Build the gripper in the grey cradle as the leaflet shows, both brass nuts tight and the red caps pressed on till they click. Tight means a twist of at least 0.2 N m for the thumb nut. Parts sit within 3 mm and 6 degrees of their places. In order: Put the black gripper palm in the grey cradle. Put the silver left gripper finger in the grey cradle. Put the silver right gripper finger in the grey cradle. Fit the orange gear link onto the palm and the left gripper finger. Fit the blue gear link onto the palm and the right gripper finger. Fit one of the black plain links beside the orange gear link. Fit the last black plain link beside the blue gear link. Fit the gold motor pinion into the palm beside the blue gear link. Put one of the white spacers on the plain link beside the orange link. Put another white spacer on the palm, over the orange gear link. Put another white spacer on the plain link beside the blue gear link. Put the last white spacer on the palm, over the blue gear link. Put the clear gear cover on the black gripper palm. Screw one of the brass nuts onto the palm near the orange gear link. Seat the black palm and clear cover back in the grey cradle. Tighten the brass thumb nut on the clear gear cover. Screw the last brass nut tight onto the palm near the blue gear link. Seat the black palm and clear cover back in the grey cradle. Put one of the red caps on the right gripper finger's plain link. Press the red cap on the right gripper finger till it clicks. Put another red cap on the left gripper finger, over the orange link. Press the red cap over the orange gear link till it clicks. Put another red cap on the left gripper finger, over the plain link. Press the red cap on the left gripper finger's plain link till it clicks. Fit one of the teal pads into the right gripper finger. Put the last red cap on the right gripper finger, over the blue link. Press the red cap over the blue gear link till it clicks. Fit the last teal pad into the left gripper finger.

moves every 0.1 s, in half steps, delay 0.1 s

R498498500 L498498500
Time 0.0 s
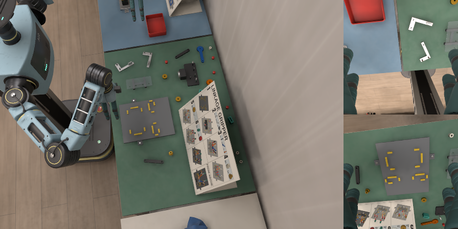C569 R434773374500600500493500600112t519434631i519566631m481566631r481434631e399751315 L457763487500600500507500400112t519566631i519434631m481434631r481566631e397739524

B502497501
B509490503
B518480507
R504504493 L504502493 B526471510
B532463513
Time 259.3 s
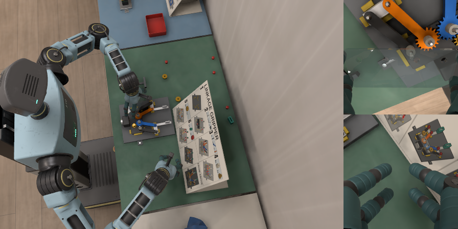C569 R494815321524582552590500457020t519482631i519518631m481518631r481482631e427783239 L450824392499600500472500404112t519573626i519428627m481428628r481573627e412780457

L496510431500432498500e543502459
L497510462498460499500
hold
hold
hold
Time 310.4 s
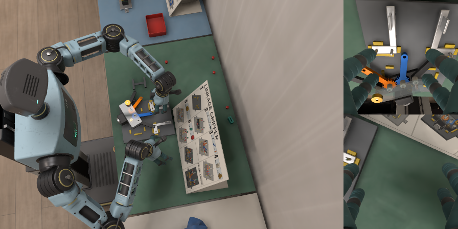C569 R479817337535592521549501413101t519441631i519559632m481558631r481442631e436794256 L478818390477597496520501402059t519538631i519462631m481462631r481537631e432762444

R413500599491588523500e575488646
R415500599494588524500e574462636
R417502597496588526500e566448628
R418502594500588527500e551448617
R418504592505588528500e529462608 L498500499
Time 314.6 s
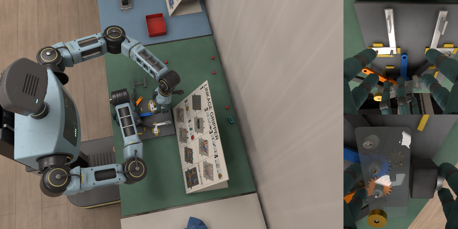C569 R440830382497600504416499446088t519449632i519553632m481559631r481448631e456781305 L479818390475597495518499402059t519538631i519462631m481462631r481537631e433762442

Rt500511501i500478501m500472502r500519501
Rt500521500i500461498m500456499r500535498
Rt500525499i500458496m500456498r500539496
Rm500463498 L500500498
hold
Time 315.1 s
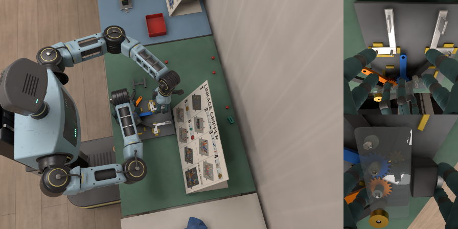C569 R440830382496600504416499446084t519451632i519551632m481552632r481451632e456781305 L479818390475597495518499402059t519538631i519462631m481462631r481537631e433762442

Ri500458496
hold
hold
hold
hold
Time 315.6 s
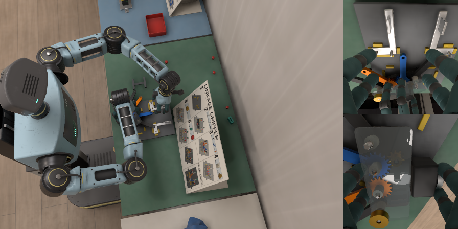C569 R440830382496600504416499446084t519452631i519551632m481552632r481452632e456781305 L479818390475597495518499402059t519538631i519462631m481462631r481537631e433763441

hold
hold
hold
hold
hold
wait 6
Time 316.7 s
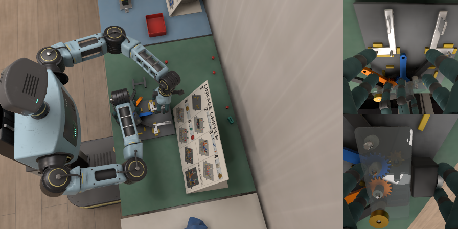C569 R440830382496600504416499446084t519452631i519551632m481552632r481452632e456781305 L479818390475597495518499402059t519538631i519462631m481462631r481537631e433763441

hold
R500496498
R500494498
R498490499
R498484499
R498478499
R498472499
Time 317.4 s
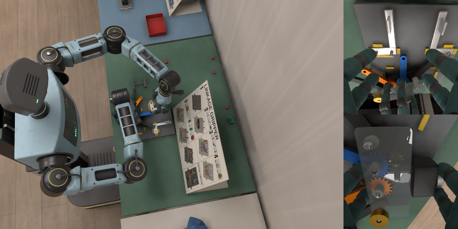C569 R440829382496600504416499446084t519452631i519551632m481552632r481452632e456781305 L479818390475597495518499402059t519538631i519462631m481462631r481537631e433763441

R498468499
R498464499
R498466499
R498470499
R500476498
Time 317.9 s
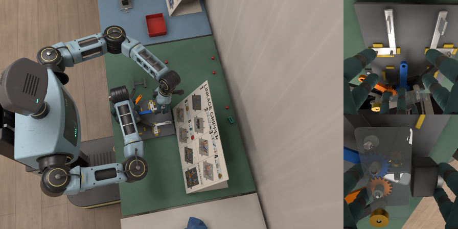C569 R440824382497600504416499446084t519452631i519551632m481552632r481452632e457779306 L479818390475597495518499402059t519538631i519462631m481462631r481537631e433763442

R500482498
hold
hold
hold
hold
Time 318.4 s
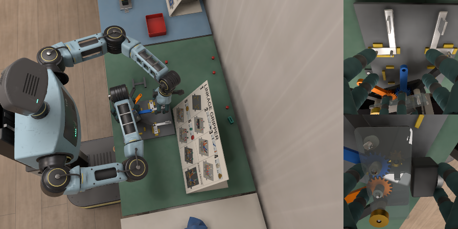C569 R440821382497600504416499446084t519452631i519551632m481552632r481452632e457778306 L479818390475597495518499402059t519538631i519462631m481462631r481537631e433763442

hold
hold
hold
Rm500465498
hold
hold
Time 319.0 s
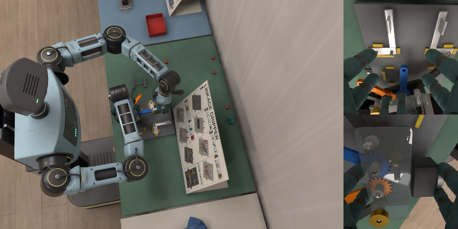C569 R440821382497600504416499446084t519452631i519551632m481552632r481452632e457778306 L479818390475597495518499402059t519538631i519462631m481462631r481537631e433763442

hold
hold
hold
hold
hold
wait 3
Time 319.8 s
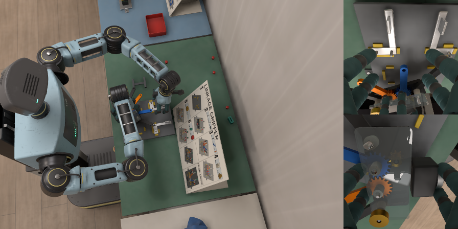C569 R440821382497600504416499446084t519452631i519551632m481552632r481452632e457778306 L479818390475597495518499402059t519538631i519462631m481462631r481537631e433763442

hold
hold
hold
hold
hold
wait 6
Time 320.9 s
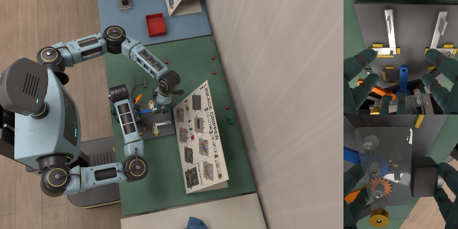C569 R440821382497600504416499446084t519452631i519551632m481552632r481452632e457778306 L479818390475597495518499402059t519538631i519462631m481462631r481537631e433763442

L494504499
L488510501
L480520503502500501500
L476526504
L474530504
L474532504
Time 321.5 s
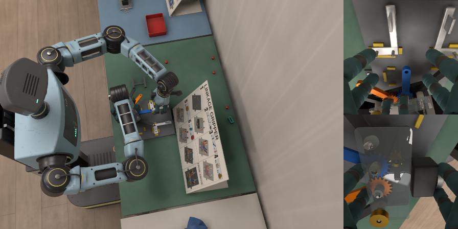C569 R440821382496600504416499446084t519452631i519551632m481552632r481452632e457778306 L476821391474597496518500402059t519538631i519462631m481462631r481537631e432764443

L476530504
L478528501
L482524502
L485518499
L490512500
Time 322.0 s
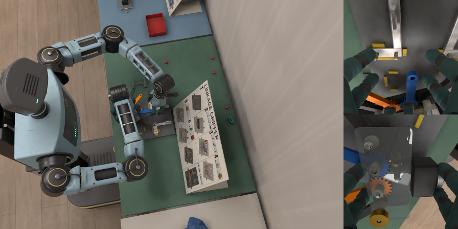C569 R440821382496600504416499446084t519452631i519551632m481552632r481452632e457778306 L472827392474597496518501402059t519538631i519462631m481462631r481537631e430766445

hold
hold
hold
hold
hold
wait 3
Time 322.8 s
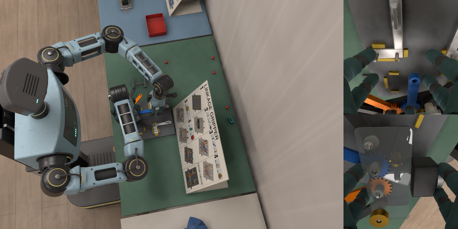C569 R440821382497600504416499446084t519452631i519551632m481552632r481452632e457778306 L472829392474597496518500402059t519538631i519462631m481462631r481537631e429767446

L498498500
hold
L497498503
L497498505
Rt500524499m500466498 L497498505
hold
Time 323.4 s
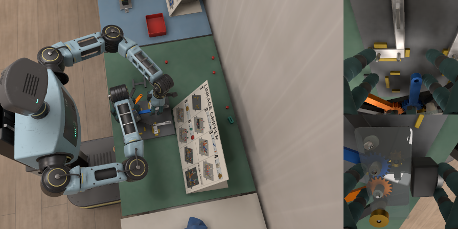C569 R440821382497600504416499446084t519452631i519551632m481552632r481452632e457778306 L471829393474597496518500402059t519538631i519462631m481462631r481537631e429767446

L499498502
hold
hold
L499498496
L498498492
hold
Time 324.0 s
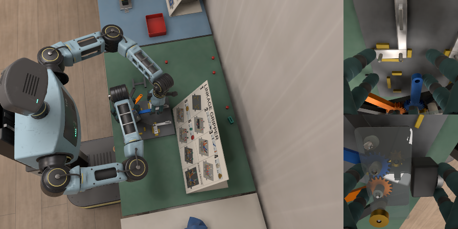C569 R440821382497600504416499446084t519452631i519551632m481552632r481452632e457778306 L472828394474597496518500402059t519538631i519462631m481462631r481537631e429767446

hold
hold
hold
hold
hold
hold
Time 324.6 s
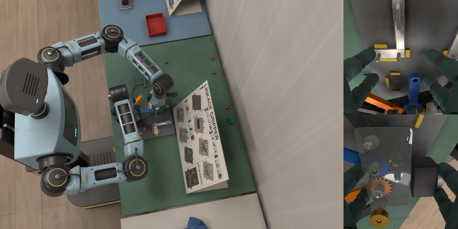C569 R440821382497600504416499446084t519452631i519551632m481552632r481452632e457778306 L472828393474597496518500402059t519538631i519462631m481462631r481537631e429767446

hold
hold
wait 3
L501490498500504498500
L505480495500506498500
L507472494500510500500
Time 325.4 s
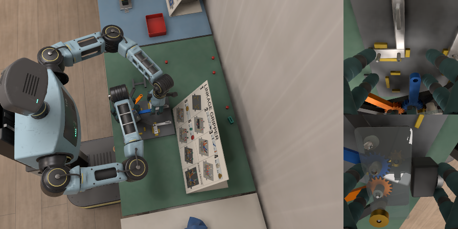C569 R440821382497600504416499446084t519452631i519551632m481552632r481452632e457778306 L472828393474597496518500402059t519538631i519462631m481462631r481537631e429767446

L508470490500514500500
L508476473500522500500
L509482454500528500500
L512490429500534500500
R497494497 L514492412500538500500
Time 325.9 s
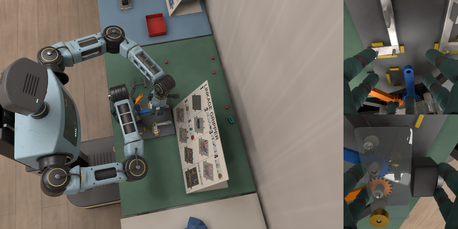C569 R440821382497600504416499446084t519452631i519551632m481552632r481452632e457778306 L474824390474597498506500400059t519538631i519462631m481462631r481537631e432765443

R497494497502500500500t500525499i500457495m500467498 L512494413500536498500
L509498426500530498500
L502510450
L496522474500510498500
L493530489
